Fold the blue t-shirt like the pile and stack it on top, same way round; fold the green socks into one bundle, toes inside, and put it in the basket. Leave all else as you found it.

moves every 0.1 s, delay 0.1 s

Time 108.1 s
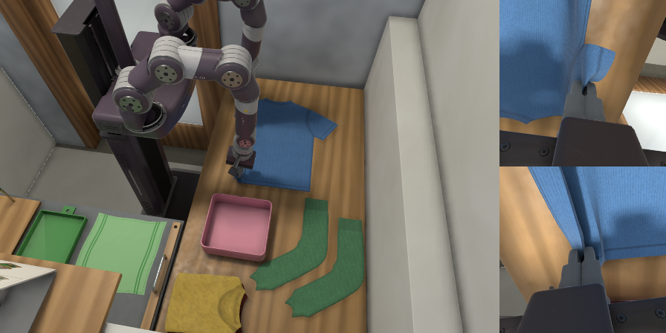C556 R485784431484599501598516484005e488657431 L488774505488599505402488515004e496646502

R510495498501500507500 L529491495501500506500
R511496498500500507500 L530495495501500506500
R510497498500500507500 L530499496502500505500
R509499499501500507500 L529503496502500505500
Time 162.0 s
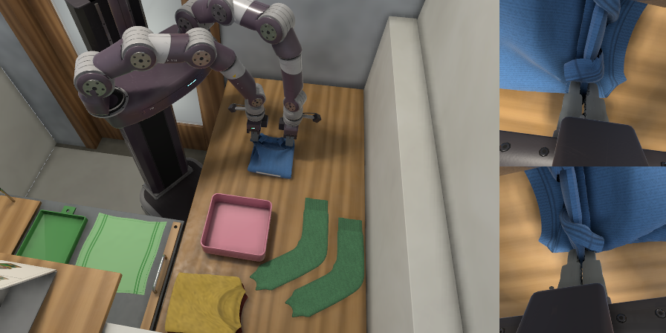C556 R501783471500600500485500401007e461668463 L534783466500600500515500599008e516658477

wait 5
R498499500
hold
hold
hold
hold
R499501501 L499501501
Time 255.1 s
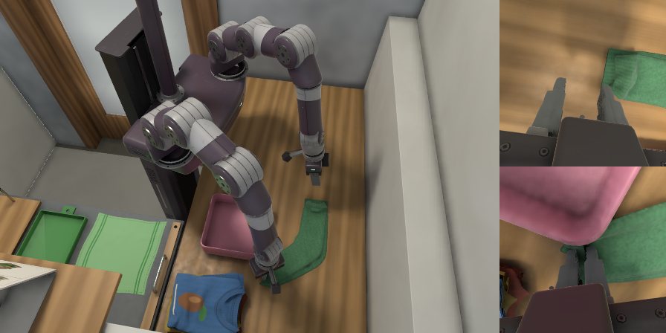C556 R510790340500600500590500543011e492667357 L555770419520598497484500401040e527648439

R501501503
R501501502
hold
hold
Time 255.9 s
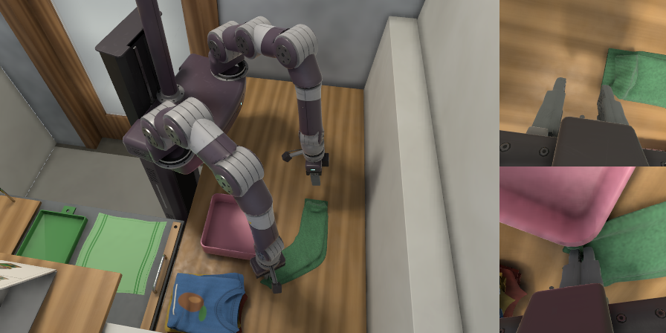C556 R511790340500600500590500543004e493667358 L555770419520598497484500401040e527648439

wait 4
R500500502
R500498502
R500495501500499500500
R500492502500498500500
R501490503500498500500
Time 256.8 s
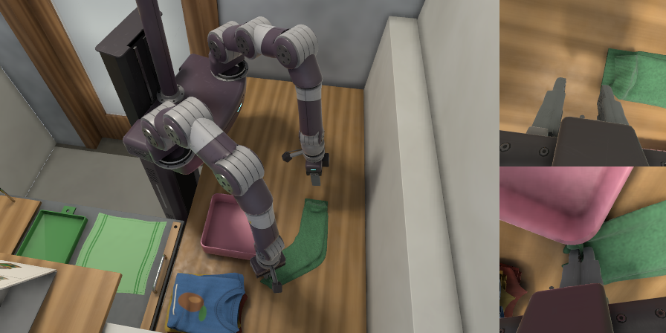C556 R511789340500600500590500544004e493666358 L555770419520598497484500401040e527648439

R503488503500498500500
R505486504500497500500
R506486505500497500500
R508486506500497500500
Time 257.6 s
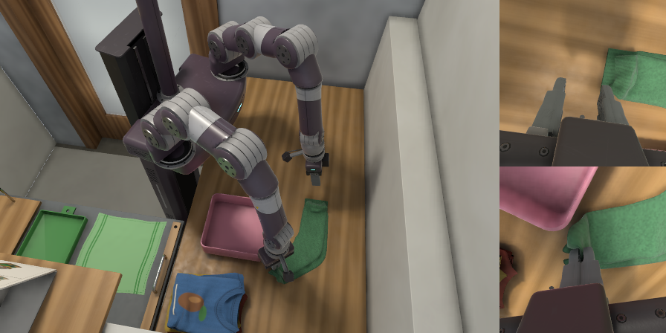C556 R517778345500600500586500551004e494658363 L555770419520598497484500401040e527648439

R503497503
hold
hold
hold
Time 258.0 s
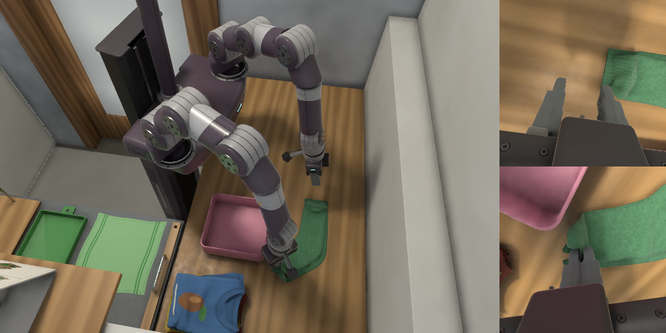C556 R519777346500600500586500552004e495657365 L555770419520598497484500401040e527648439

hold
R507496506500498500500 L498499504500500500503
R514494510500497500500 L498498506500500500504
R517494512500496500500 L498496508
R517497513500496500500 L497496511500500500503
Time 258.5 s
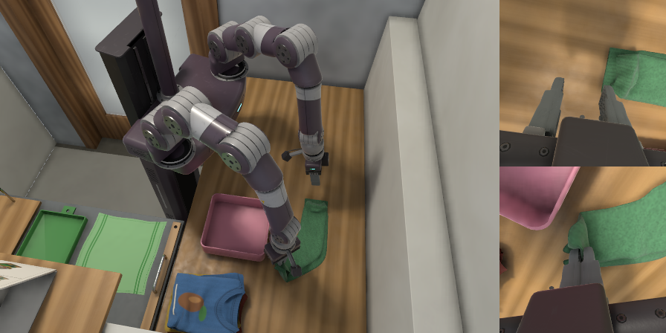C556 R522776347500600500585500553004e496656366 L555770420520598497484500401044e527648440

R516500512500496500500 L497494513
R514503511500497499500 L497493515500499500503
R512505509500497499500 L496493517
R511507508500497499500 L495492519500500500504
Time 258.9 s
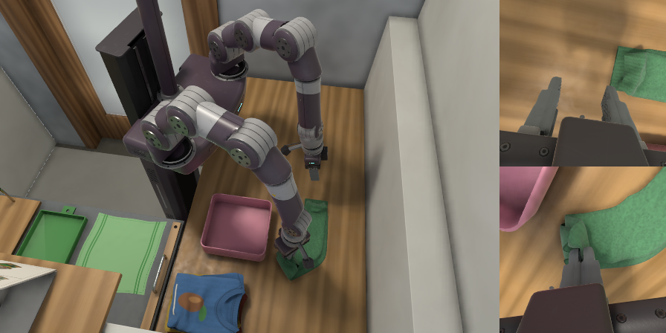C556 R528776352499600500582501558004e500658370 L554768424520598497484500401050e527645443

R509508507500497500500 L495491520
R507509506500497500500 L495491522501500501504
R505509504500497499500 L495491523
R503509503500497499500 L495490524500500501505
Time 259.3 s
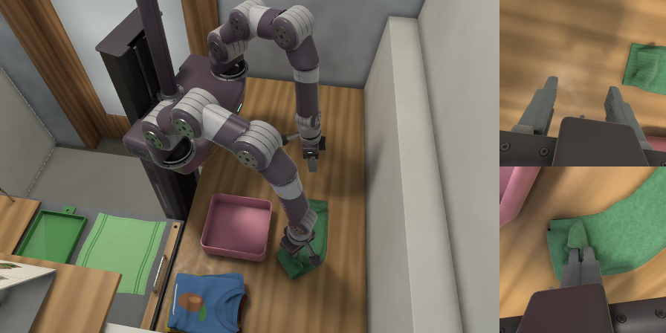C556 R533780355499600500579500561004e503662372 L553764432520598497484500401058e525641449

R501508503 L495489524500500500500
R501506502499498500500 L494489525501500500504
R500505501 L494489526
R500503501500499500512 L494489526500500501505
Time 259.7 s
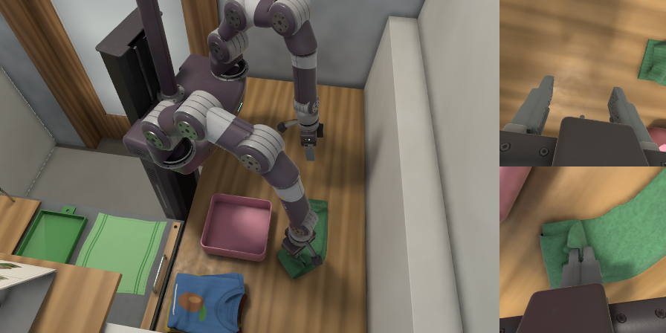C556 R534784356500600500577500563004e504665372 L551760441520598497484500401068e523636457

R502501502 L495489526
R504501504500500499512 L495489526501500500505
R504501505 L495489526501500500500
R505501505 L494489526501500501504
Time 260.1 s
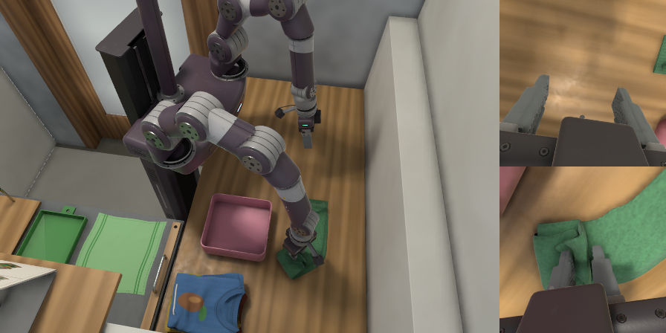C556 R535786356500600500577500564024e505667372 L549754453519598497484500401077e520631466

R506500506 L495489525
R506500506 L496489523501500500504
R507499507 L495490522
R507499507500500500500 L495490521500499500503
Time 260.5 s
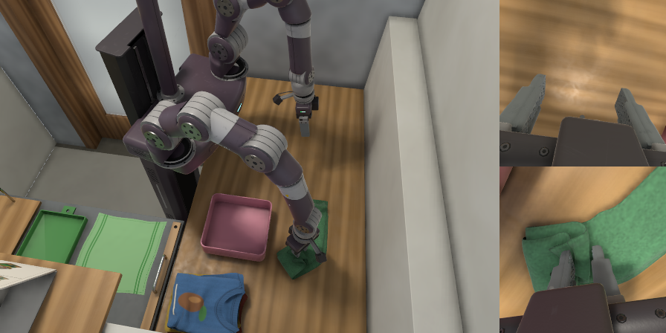C556 R538786359500600500577500564024e507668374 L547750463518598497484500401085e518626474

R507500507 L495491520
R507500507 L496492519501500500503
R507500507 L497493517
R507499507 L497493515
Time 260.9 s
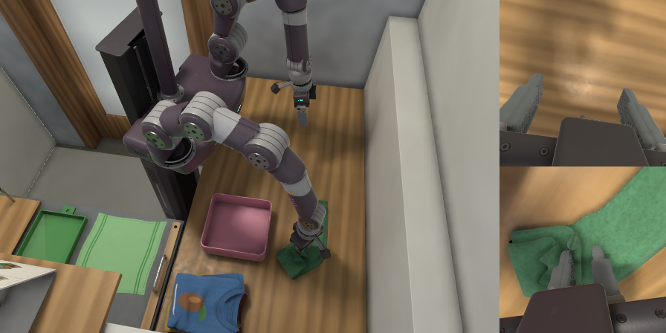C556 R541786361500600500577500564024e508669376 L545746471518598497484500401091e515622480

R506499506 L497494513
R504498505500500500503 L497495511
R503494504500499500500 L497497508
R503488503500499500508 L498498505500500501500
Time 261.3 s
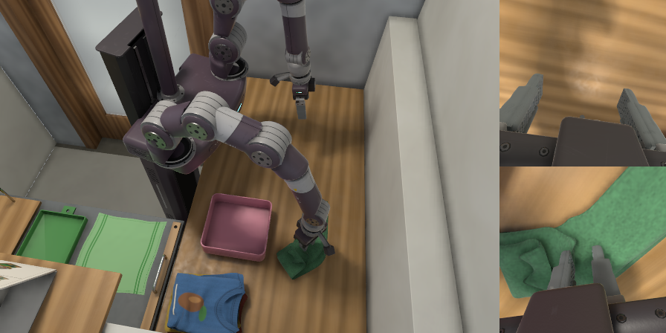C556 R544786364500600500577500564024e510669378 L544743477518598497484500401091e513620484

R502482502500498500500
R502478502500497500512 L499499501
R502479503500496500500
R502483504500495500503
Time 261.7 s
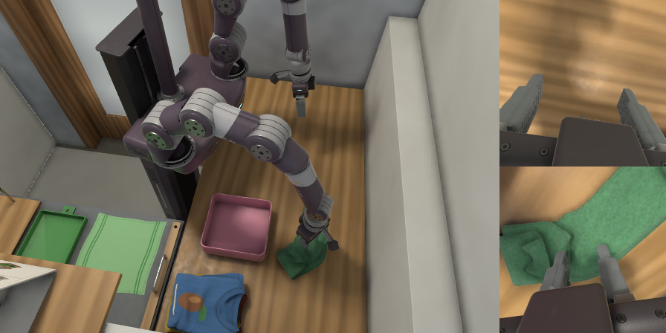C556 R545780365500600500575500567036e509664379 L544743478517599497484500401091e514619484

R502490505500495500500
R502495507500495500500
R503497510500494500500
R503497513500492500505
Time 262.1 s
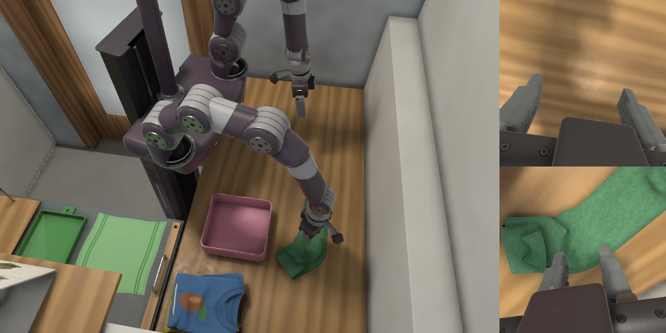C556 R547775367500600499570500572039e508661381 L544743478517599497484500401091e514619484

R503497515500491500500
R504498517500491500500
R504498519501490500500
R504498521501489500504
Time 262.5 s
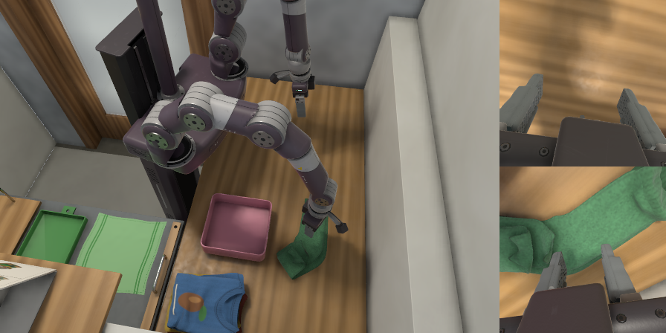C556 R549774373500600499560501580044e509660385 L544743478517599497484500401091e514619484

R504498522500489500500
R504499522500490500500
R504498522500490500500
R504498522500490500503
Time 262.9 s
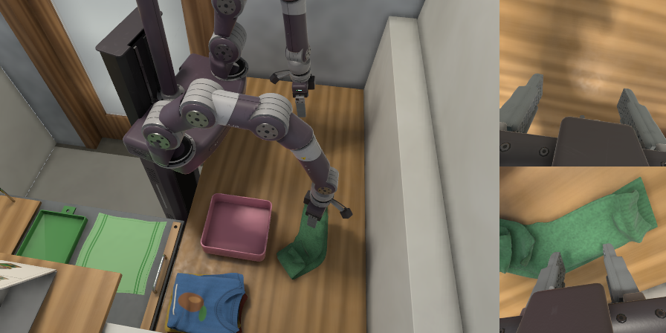C556 R551774382500600500546500589048e511659391 L544743478517599497484500401091e514619484

R504499521500491500500
R504499520501492500500
R503499518501493500500
R503499517500493499500
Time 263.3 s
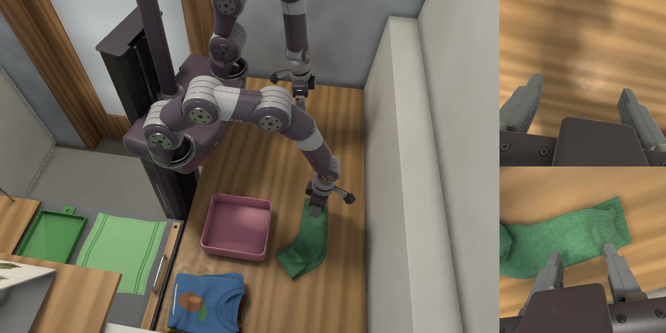C556 R553774391500600500534501594051e512660397 L544743478517599497484500401091e514619484

R502499515500495499500
R501499513500497500500
R501501510501498500500
R501503508501498500500
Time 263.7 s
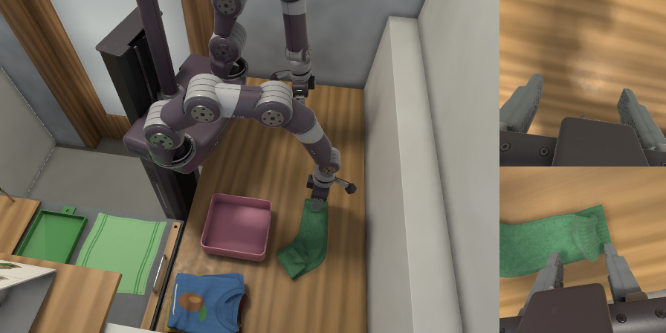C556 R554773398500600499527501596051e512660401 L544743478517599497484500401091e514619484

R500506507
R500508507500499500500
R500510506
R500510505
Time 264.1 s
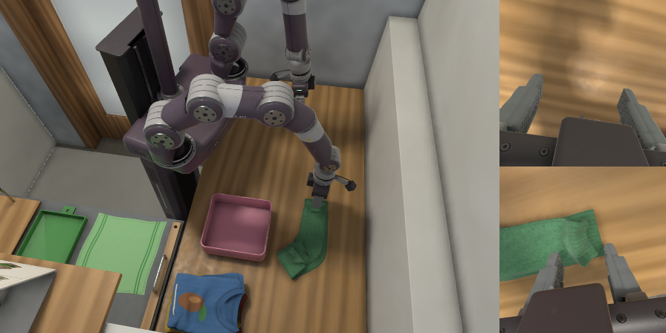C556 R555776401500600500524500597051e513662403 L544743478517599497484500401091e514619484

R499506502
hold
R499499500
hold
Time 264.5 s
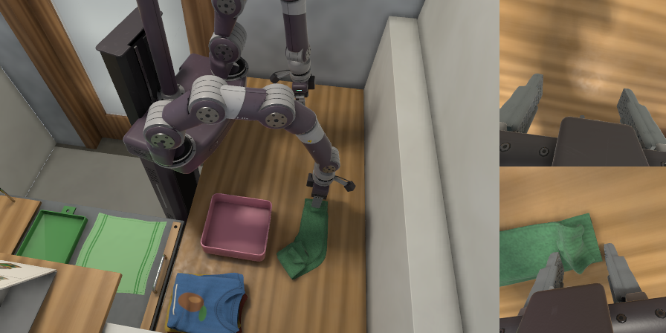C556 R555779402500600500524500597051e514665403 L544743478517599497484500401091e514619484

R499499500
hold
R499499499 L499500499
R499499498 L499500498
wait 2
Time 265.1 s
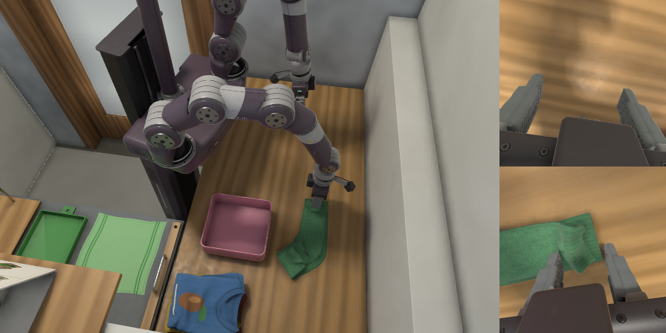C556 R555779402500600500524500597051e514665403 L544743478517599497484500401091e514619484

hold
R498501499
R498503497
R499505495
R499507494
